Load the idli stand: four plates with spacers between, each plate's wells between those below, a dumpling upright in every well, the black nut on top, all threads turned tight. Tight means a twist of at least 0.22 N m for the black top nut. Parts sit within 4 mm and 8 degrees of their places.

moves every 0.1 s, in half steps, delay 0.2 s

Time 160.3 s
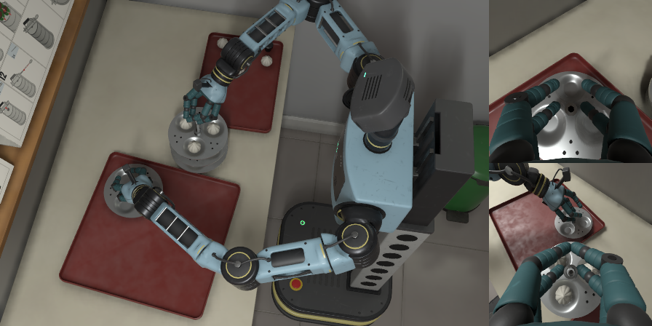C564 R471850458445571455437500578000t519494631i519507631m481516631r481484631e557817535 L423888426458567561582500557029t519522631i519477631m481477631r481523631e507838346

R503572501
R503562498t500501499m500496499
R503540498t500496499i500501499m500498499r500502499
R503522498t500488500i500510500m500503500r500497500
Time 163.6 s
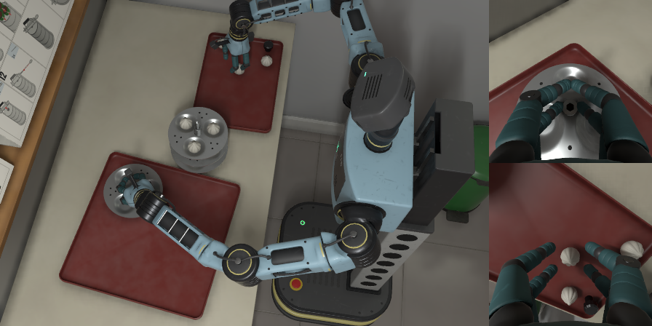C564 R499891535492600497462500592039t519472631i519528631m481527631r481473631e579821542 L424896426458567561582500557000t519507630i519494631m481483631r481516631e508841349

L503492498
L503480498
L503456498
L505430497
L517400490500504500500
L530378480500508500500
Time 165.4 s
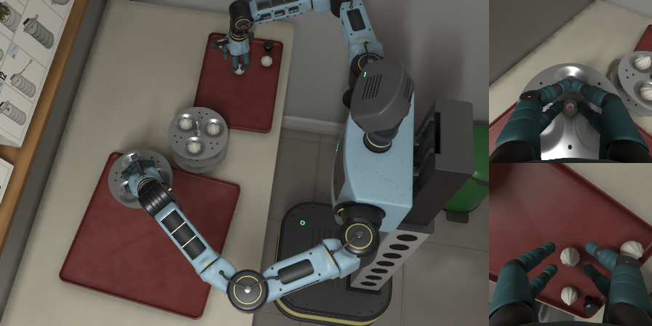C564 R499891535492600497462500592039t519472631i519528631m481527631r481473631e579821542 L435858419465567566588500547000t519507630i519494631m481483631r481517631e509825330

hold
hold
hold
hold
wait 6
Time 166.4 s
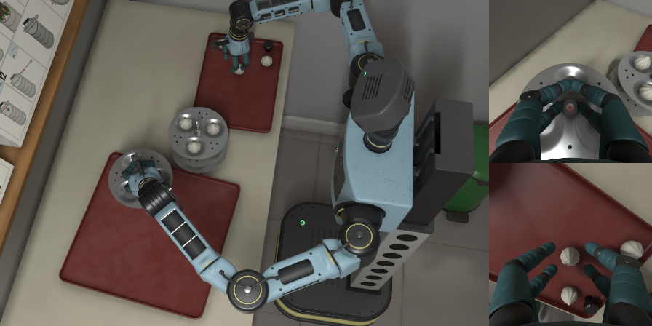C564 R499891535492600497462500592039t519472631i519528631m481527631r481473631e579821542 L435858419465567566588500547000t519507630i519494631m481483631r481517631e509825330

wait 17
L520484518500510500500
L541468541500522500500
L569452571500536500500
L589442593500548500500
L604440610500554500500
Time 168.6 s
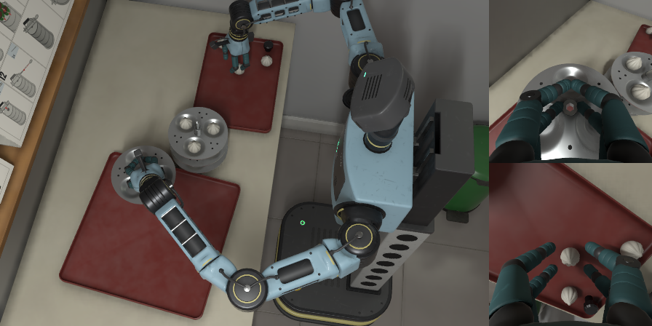C564 R499891535492600497462500592039t519472631i519528631m481527631r481473631e579821542 L438855423470567568591500541000t519507630i519494631m481483631r481517631e509825330

L612444619500558500500
L614452623500560500500
L614464623502560499500
L605476612502554499500
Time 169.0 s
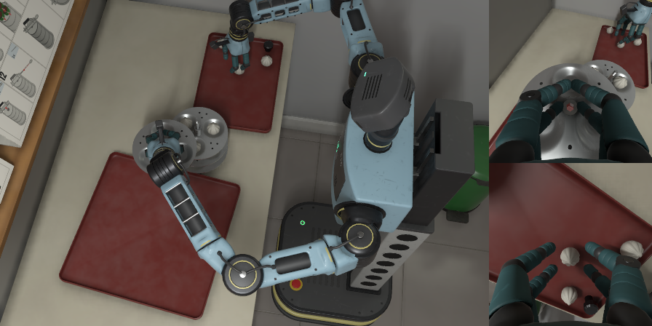C564 R499891535492600497462500592039t519472631i519528631m481527631r481473631e579821542 L454847441490567573599500514000t519507630i519494631m481483631r481517631e506823338

L593490596502546499500
L566510566500532500500
L538528535
L517538513
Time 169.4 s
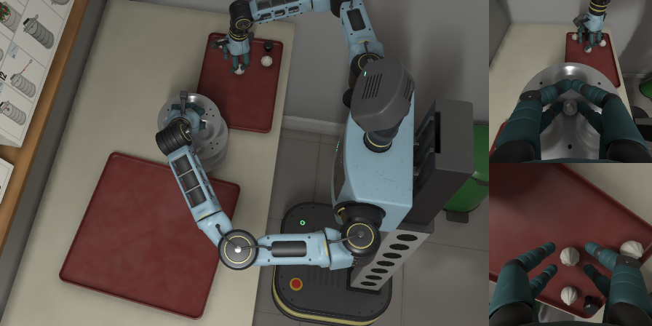C564 R499891535492600497462500592039t519472631i519528631m481527631r481473631e579821542 L469843457509567573599500487000t519507630i519494631m481483631r481517631e504822353

L507542500
L503544498
L503544498
L502544499
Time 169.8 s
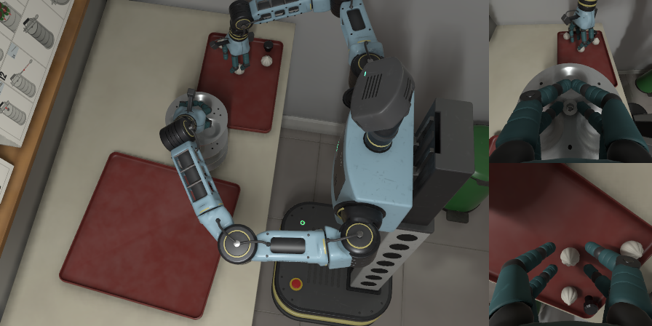C564 R499891535492600497462500592039t519472631i519528631m481527631r481473631e579821542 L474849462515567572598500480000t519507630i519494631m481483631r481517631e504825357

L502542499
L501532497t500502500i500499499m500502499r500498499
Lt500510501i500490501m500498500r500502500
L502508496t500514501i500484501m500495500r500505500
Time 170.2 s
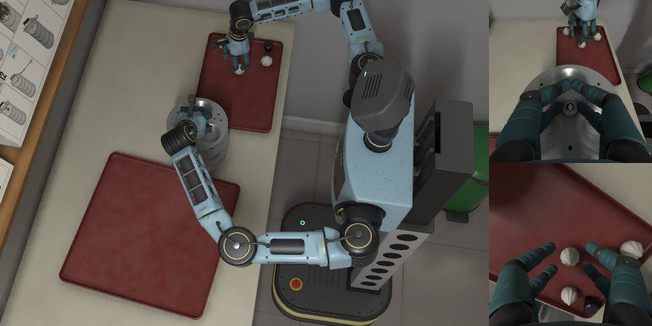C564 R499891535492600497462500592039t519472631i519528631m481527631r481473631e579821542 L474856462515567572598500480000t519508630i519494631m481483631r481517631e504828356

Lr500506500
Li500491500m500495500r500506500
hold
Lt500501500m500495501r500506501
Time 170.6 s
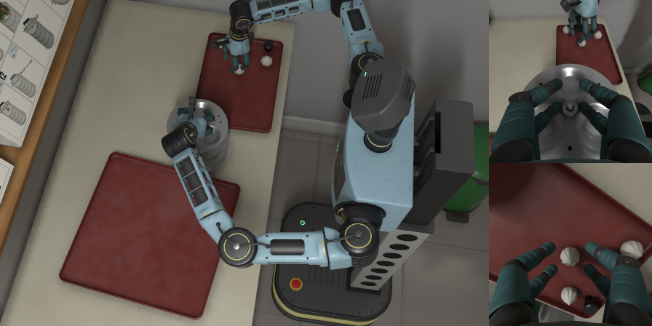C564 R499891535492600497462500592039t519472631i519528631m481527631r481473631e579821542 L474858462515567572598500480024t519521631i519480632m481480631r481519631e504829356

Lr500506501
R501508497 L500490488r500506501
R501526497 L496470474r500506501
R501542497t500505500i500494500m500494500r500505500 L490448452500498500500m500496501r500506501
R502548496 L486428427502496499500m500499501r500501501
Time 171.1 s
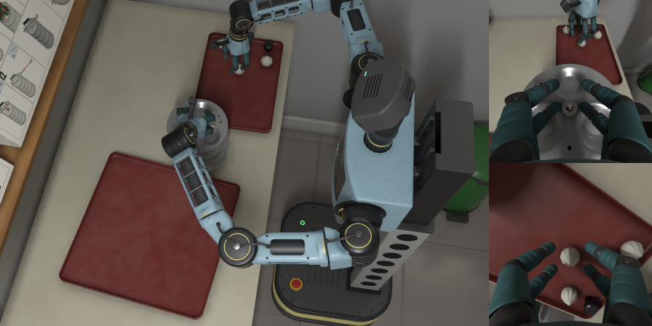C564 R499892535492600497462500592039t519472631i519528631m481527631r481473631e579821542 L474857462515567572598500480028t519522631i519478631m481477631r481523631e504829356

R502542496500500500500t500505500i500494500r500505500 L479436400500478500500m500502500r500498500
Rt500505500i500494500m500494500r500506500 L472470377500452500500r500497500
Rt500505500i500494500m500494500r500505500 L467506365500428500500e538486351
Rt500505500i500494500m500499500r500501500 L467534361500414500500
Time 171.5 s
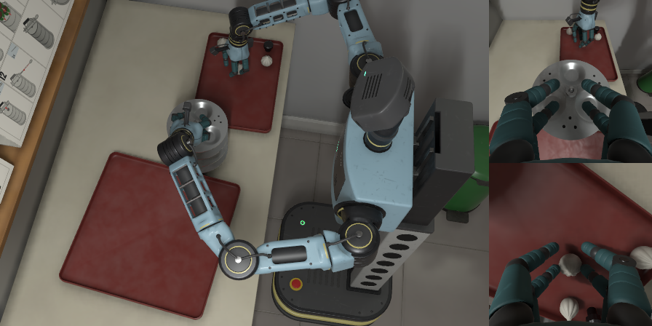C564 R499899535492600497462500592028t519478631i519522631m481522631r481477631e577823541 L471848450511567573599500486028t519522631i519478631m481476632r481525632e504826348

R502504499t500505500i500494499 L472542377502416499500
Rt500505500i500494499m500499499 L479538400502430499500r500499500
Rt500505500i500494500 L486526431502450499500
Rt500505500
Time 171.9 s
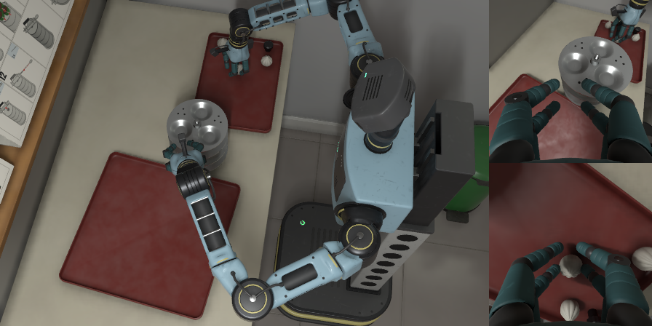C564 R499899534492600497462500592015t519484631i519515631m481523632r481477632e577823541 L465853429478567571595500530028t519522631i519478631m481477631r481523631e511824325

Rt500505500i500496500m500499500
Rt500505500i500495500
Rt500505500i500495500
Rt500505500i500495500
